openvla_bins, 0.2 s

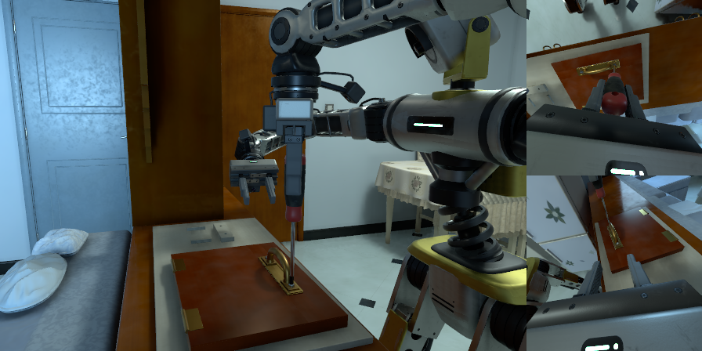R -8 48 783, 16 56 -81, -98 3 -17, 45. L 45 12 531, -1 99 16, -11 16 -98, 33. Base. Camera 298, 0 -98 -17

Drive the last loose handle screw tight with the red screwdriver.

128 128 128 128 128 128 105 129 128 127 129 216 142 0 128 128 128
